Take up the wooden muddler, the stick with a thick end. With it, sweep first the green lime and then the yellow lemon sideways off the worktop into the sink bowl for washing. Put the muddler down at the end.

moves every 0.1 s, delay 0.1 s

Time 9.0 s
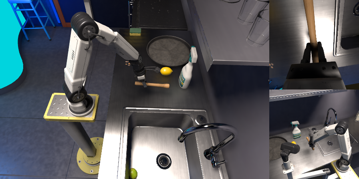C555 R527703403532594488496489401018

R521497551503499499500
R520498552503500499500
R518501552502500499500
R515504552
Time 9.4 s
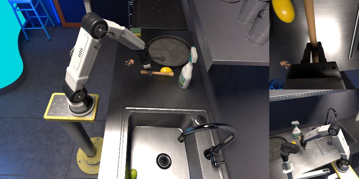C555 R536702425533594492497493400018

R511507551501500499500
R507508547
R504507536
R503504523
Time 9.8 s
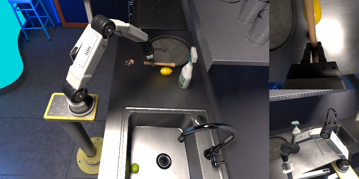C555 R541705447533594493497494400018

R502502511
hold
hold
hold
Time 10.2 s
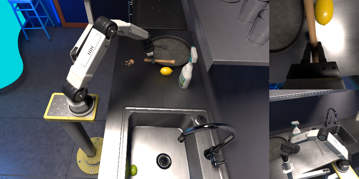C555 R542706453534594493497494400018

hold
hold
hold
hold
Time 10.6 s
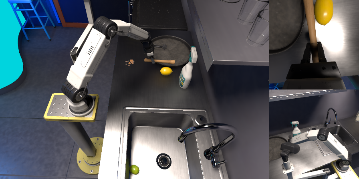C555 R542706453534594493497494400018

hold
hold
hold
hold
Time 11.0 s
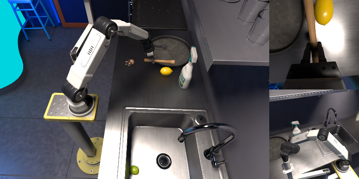C555 R542706453534594493497494400018

hold
hold
R500510500502500500500
R500521501504499499500
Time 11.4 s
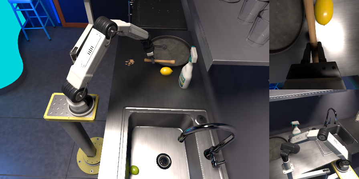C555 R542706453534594493497494400018

R500526499504500499500
R501523496504500500500
R500515490
R500505485
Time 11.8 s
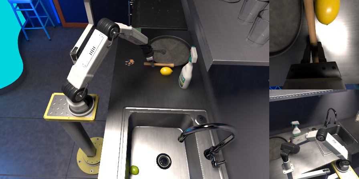C555 R542716452534594499497500400018

R499500480
R499499477
R499500475
R500500474
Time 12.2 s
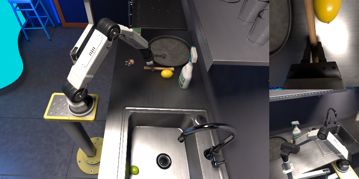C555 R542717444534594500497500400018

R500500473
R499499473
R499499473
R499500473
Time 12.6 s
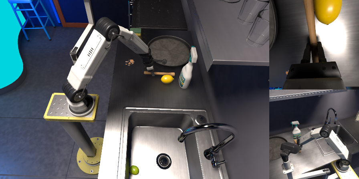C555 R542717433534594500497500400018

R499500473
R499500472
R500500473
R500500473
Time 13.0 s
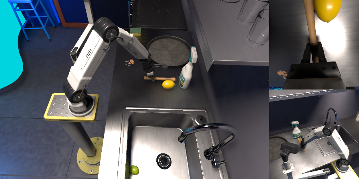C555 R541717422534594500497500400018

R499500473
R499499474
R499500476
R500500480
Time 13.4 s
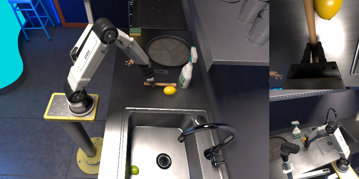C555 R541717410534594500498500400018

R500500488
hold
hold
hold
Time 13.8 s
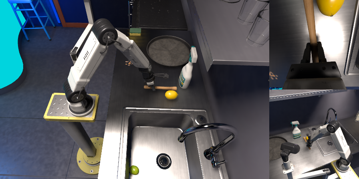C555 R541717405534594499498500400018

hold
hold
R501500499
R504500493497500499500
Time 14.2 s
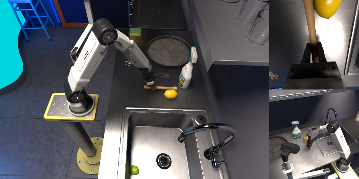C555 R541717405534594499497500400018

R506500486495501499500
R504501480495501500500
R501501476
R500502474497500500500
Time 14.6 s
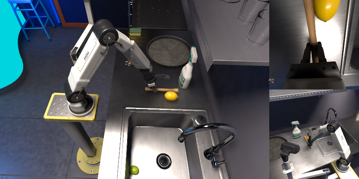C555 R543717400535594494497495400018

R500503473496500500500
R499503472496500500500
R499502472497500500500
R499501473497500500500
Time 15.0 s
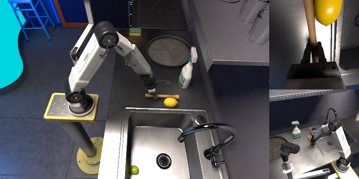C555 R542718388534593490497490400018

R499501471
R500500473497500500500
R499499473
R499499476498500500500
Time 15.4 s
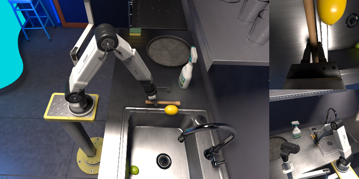C555 R542719377534593487497487401018

R500500480498500500500
R500500488
hold
hold
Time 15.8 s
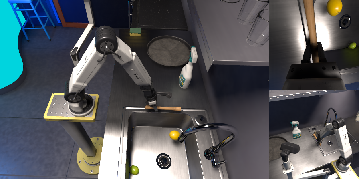C555 R542719368534593484497484401018

hold
hold
hold
hold
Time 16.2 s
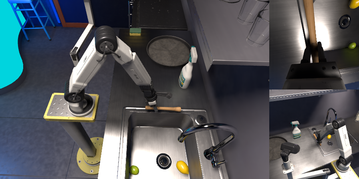C555 R542719368534593484497484401018

hold
hold
hold
hold
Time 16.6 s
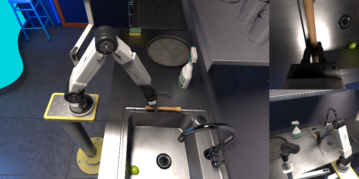C555 R542719368534593484497484401018

hold
hold
hold
hold
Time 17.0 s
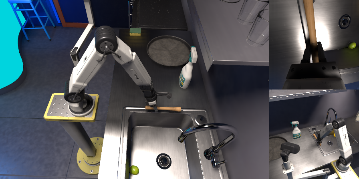C555 R542719368534593484497484401018

hold
hold
hold
hold
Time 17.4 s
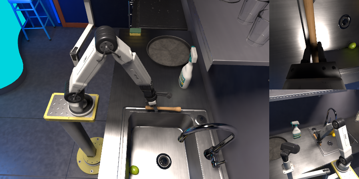C555 R542719368534593484497484401018

hold
hold
hold
R497496511
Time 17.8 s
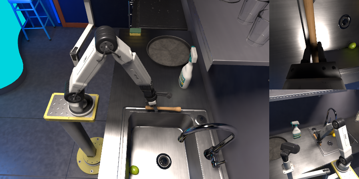C555 R542719368534593484497484401018

R494493524
R492492537502500499500
R490494545504501498500
R488498549505502498500
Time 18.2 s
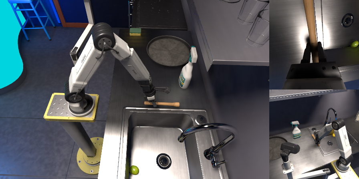C555 R540716377535593485497485401018

R488501551507503497500
R488503552508503497500
R489504549507503497500
R491511537505502498500
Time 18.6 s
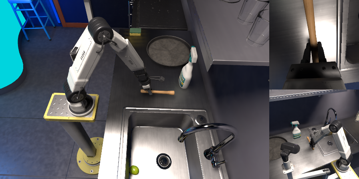C555 R535716399538592492493494400018

R495518522504501498500
R498518510502501499500
R499513503
R500507500
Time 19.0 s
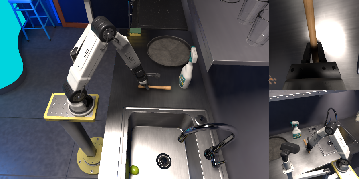C555 R532722410540592496490500400018

hold
hold
R501500499500500499524
R501499499
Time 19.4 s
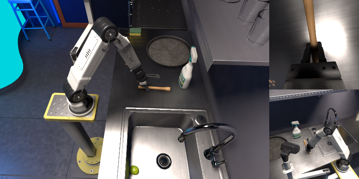C555 R532724410540592496490500400018

R500489499
R500477500500500500526
R498466499501500500500
R495460497
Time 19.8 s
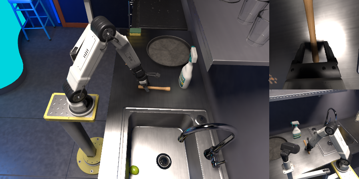C555 R532720410540591496490500400064

R492457495502500500500
R490458495503500500500
R491466496503500500500
R493476497502500500500
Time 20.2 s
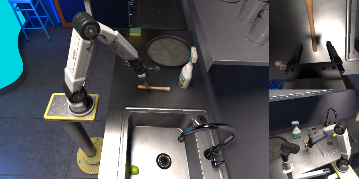C555 R529702408541591499490503401068

R496488498
R499496499
hold
hold
